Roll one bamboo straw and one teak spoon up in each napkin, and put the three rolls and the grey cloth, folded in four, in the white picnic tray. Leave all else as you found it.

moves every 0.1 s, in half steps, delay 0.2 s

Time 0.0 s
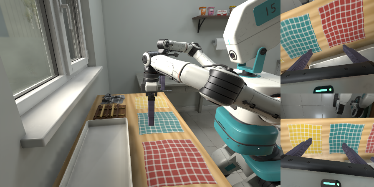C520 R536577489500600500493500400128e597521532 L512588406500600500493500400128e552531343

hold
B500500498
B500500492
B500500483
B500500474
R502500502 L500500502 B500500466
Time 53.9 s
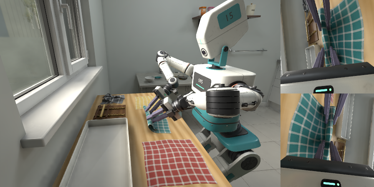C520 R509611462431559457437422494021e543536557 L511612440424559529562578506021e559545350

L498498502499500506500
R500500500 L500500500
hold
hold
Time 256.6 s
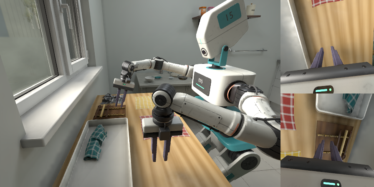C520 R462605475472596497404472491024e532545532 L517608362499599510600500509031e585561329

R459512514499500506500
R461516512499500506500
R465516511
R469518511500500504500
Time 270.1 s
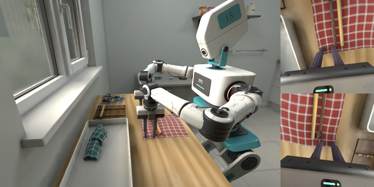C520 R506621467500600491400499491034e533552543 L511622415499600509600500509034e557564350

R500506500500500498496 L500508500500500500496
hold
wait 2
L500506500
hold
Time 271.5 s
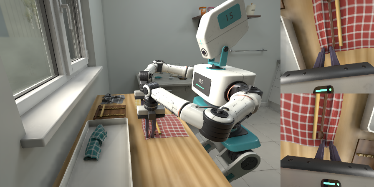C520 R507621467500600491400500491018e533552543 L511622415499600508600501509019e557564350

R504506500500500500496 L502508500502500500496
L504508500
R502508500500500498497 L504508500500500500497
R504508500 L504508500
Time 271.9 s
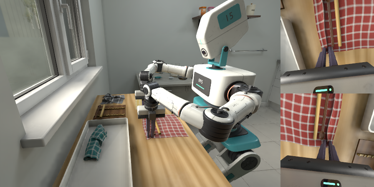C520 R508621467500600491400499490011e533552543 L512622415499600509600500509011e557564349

R502508500500500500497 L504508498500500498497
R504508500 L504510498
L504510500
R504508500
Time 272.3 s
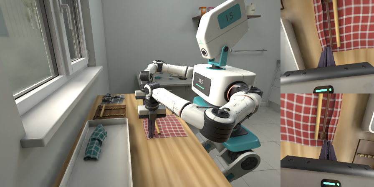C520 R508621467500600491400499490002e533552543 L512621415499600509600501509002e557564349

R504508500500500498497 L506508499
R504508500
R504508500 L504510500
R504508500500500498504
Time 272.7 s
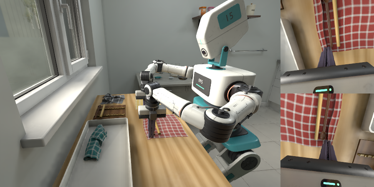C520 R508621467500600491400499490002e533552543 L513621415499600509600501509002e558564349

hold
hold
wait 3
R504504502500500502500 L504506500500500500500
R504500502500500504500 L504500500500500504500
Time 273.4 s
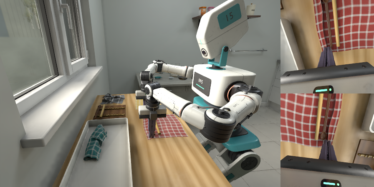C520 R509621467500600491400499490002e533552543 L513622415498600509600501509002e558564349

R502494500499500506500 L504496500499500506500
R502488500499500506500 L502490500499500506500
R502486500499500508500 L502486500499500508500
R502488500499500510500 L502486500499500510500
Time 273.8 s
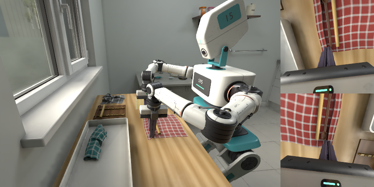C520 R509621467498600491401497490002e534552544 L514621415496600508600503509002e558564348

R502490500499500514500 L504490500499500512500
R504490500499500516500 L506492499499500516500
R508490501496500518500 L508490501498500520500
R510492501498500522500 L508490501498500522500
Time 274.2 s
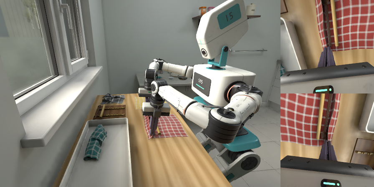C520 R510619467491599491401490490002e535549546 L514619415490599508599510509002e560562346

R510494501498500522500 L508494501498500522500
R510496501498500522500 L510498501498500522500
R510498501498500522500 L512498501498500522500
R510498501498500522500 L512498501498500522500
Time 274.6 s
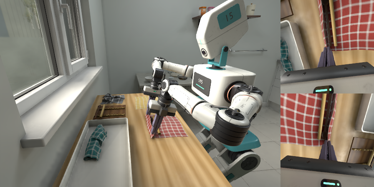C520 R512616467474596489404473491002e536547550 L516616415472596506596527509002e564562342

R510500501498500522500 L510500501498500522500
R510500503498500522500 L510502501498500522500
R510500501498500518500 L510500501498500518500
R508500501499500514500e499492492 L508500501499500514500
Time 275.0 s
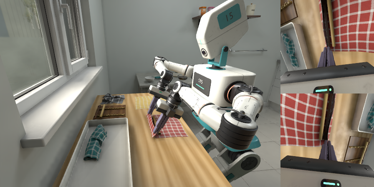C520 R514616467458590487410457491002e537546551 L518616415456590505590544508002e567563340

hold
R502500500500500502500
hold
L500500500
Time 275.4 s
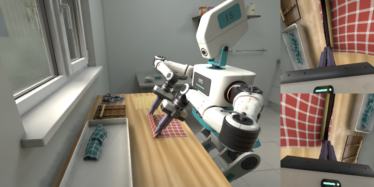C520 R515616468448584486416447492002e537545550 L520616416447584504584553508002e568564339

hold
R502500500500500498500 L502500500
R506500501500500496500 L506500501500500496500
R508500501501500494500 L508500499501500494500
R510500501503500494500 L508498499501500494500
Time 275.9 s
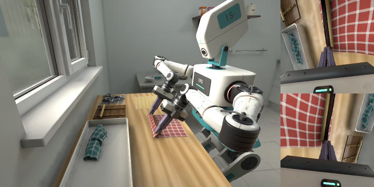C520 R516616468449585486415448492002e537545550 L520616416447585504585553508002e568564339

R510500501503500494500 L510498501501500494500
R510502501501500492500 L510500501501500494500
R506502501501500494500 L508500501501500494500
R504502500500500496500 L506500499
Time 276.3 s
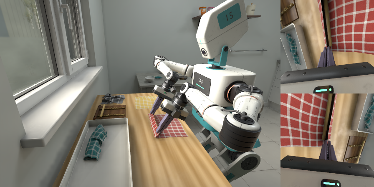C520 R518616468453587487413451491002e537544550 L522616416451587504587549508002e568563339

R504500500 L502500498500500498500
L500500500
hold
hold
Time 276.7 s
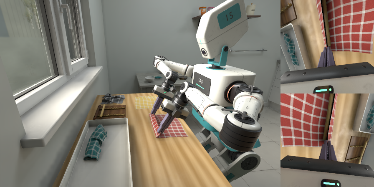C520 R519616468456589487411454491002e537545550 L523616415454589505588546508002e568563339

R500498500500500500520 L500498500500500500520
hold
R498498502 L500498500
hold
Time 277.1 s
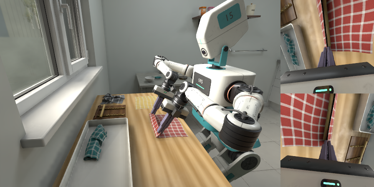C520 R519616468456589487411454491002e537544550 L523616416454589505589546508003e568563339

hold
hold
hold
hold
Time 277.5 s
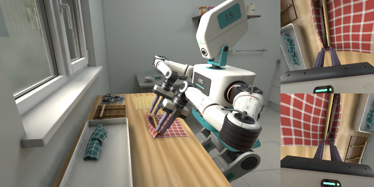C520 R519616468456589487411454491022e537544550 L523615416454589505589546508022e568563339

R502494498500500498504 L502494500500500498504
R504488498501500494509 L506488501500500496509
R506484501501500494500 L506486501501500494500
R506484503501500492503 L506484501501500492511
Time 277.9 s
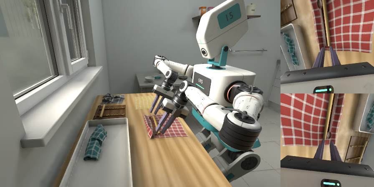C520 R519615468457589487411455491022e537544550 L524615416455589505589545508022e568562339

R506484503501500492500 L508484501501500492500
R508484501501500490500 L510486501501500490500
R512488501503500488500 L514488501501500488500
R518490502503500486500 L518488502501500486500
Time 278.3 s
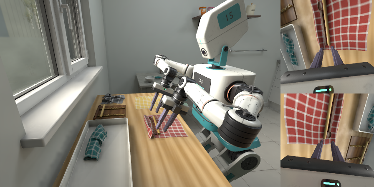C520 R520612468461591487409460491033e538542551 L525611416459591505591540509033e568560339

R522488500501500484500 L522488502501500484500
R526490502502500482500 L524490502502500482500e498484504
R522492502501500484500 L524492502501500484500
R518494502501500488500 L518494502501500488500
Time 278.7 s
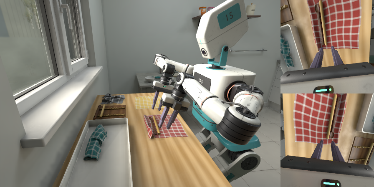C520 R525609468473596489405472490033e538541551 L530608416471595506595529509033e567558340

L510498501501500492500
R502500500500500498500
L500500500
hold
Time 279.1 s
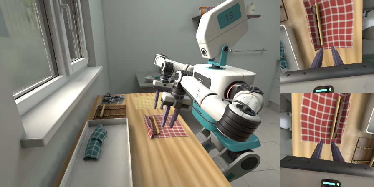C520 R528608469480597490403479490033e538541551 L533607416478597507597521509033e566556340

R498500500 L498500500
R482504498500500496500 L484502499500500496500
R466506497501500492500 L470504497501500492500
R452510496501500488500 L458506498501500490500
R444510493501500488500 L454504498501500488497
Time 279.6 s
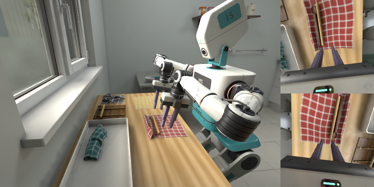C520 R526608469481598490402480490033e538542551 L532607416480598507598520509033e566557341

R444512493501500488500 L452506498501500486500
R446512495501500488500 L454506498501500488500
R456514496501500488500 L462506498501500490500
R466514497501500492500 L472508499501500492500
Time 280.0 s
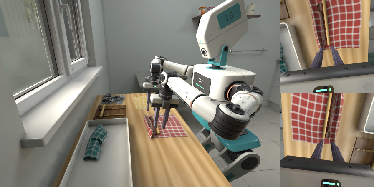C520 R515610467491599491401490490033e536546547 L522609416489599508599510509033e562558345

R478520498500500496500e495504487 L482514498501500494500
R488524499500502496500 L490518499
R492526497 L494522499500500498500
R494530497500500498500 L496524500
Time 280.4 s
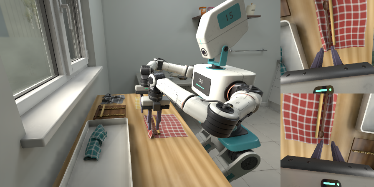C520 R507614467498600492401497490033e534548543 L515611416497600509600502509030e558559348

R496528500 L496522500500498498500
R496520500 L496518500
R498510500 L498510500500500500500
hold
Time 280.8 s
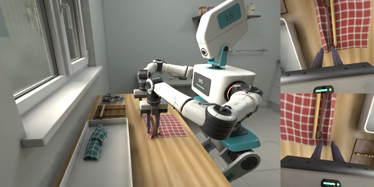C520 R506620466500600492400500490033e533551542 L514616415498600509600501510030e558561349

hold
hold
R498500500500500498494 L500500500500500500494
hold
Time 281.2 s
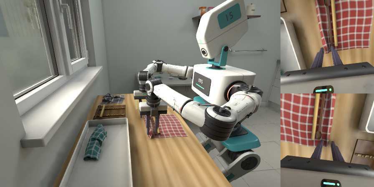C520 R506621466500600492400499490033e533552542 L514617415499600509600501510030e558562349

hold
R502500500
hold
hold
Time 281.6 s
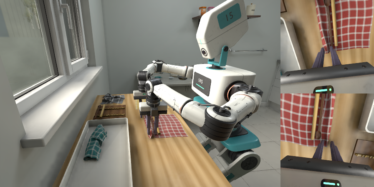C520 R505621466501600492400500490027e533552541 L514617415499600509600501510024e558562349

R500500500500500500493 L500500500500500500493
hold
R500500500500500500493 L500500500500500500493
hold
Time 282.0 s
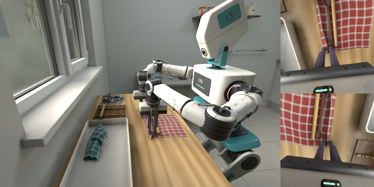C520 R506621466501600492400500490020e533552541 L514617415499600509600501510017e558562349

R500500500500500500495 L500500500500500500497
hold
R500500500500500500497 L500500500500500500497
hold
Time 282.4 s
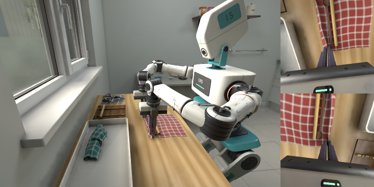C520 R506621466501600492400500490006e533552541 L514617415499600509600501510004e558562349

hold
hold
hold
R500500500500500500504 L500500500500500500504
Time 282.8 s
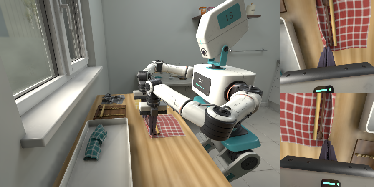C520 R506621466501600492400500490002e533552541 L514617415499600509600501510002e558562349

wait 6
R502494502500500504500 L502496500500500502500
R506486503499500506500 L504494500499500506500
R510480501499500508500 L504490500499500508500
R512480499499500508500 L506490501499500508500
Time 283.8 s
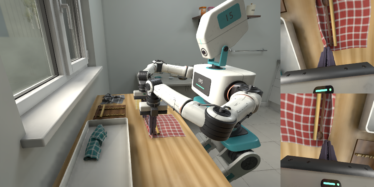C520 R506621466501600492400500490002e533552542 L514617415498600509600501510002e558562349

R514482501499500510500 L508492501499500510500
R514486503499500510500 L508494501499500512500
R516488501499500512500 L510496499499500512500
R520492502499500514500 L512498499499500514500
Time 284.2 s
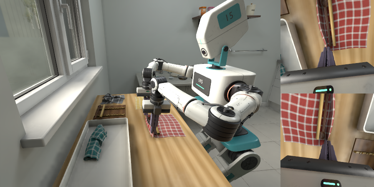C520 R508617467494599491401493490002e534549545 L515615416492599508599507510002e560561347

R524496502499500516500 L518498502499500516500
R526496502496500518500 L520498502498500518500
R526496502498500518500 L520500502499500516500
R524500504499500514500 L520500502499500514500
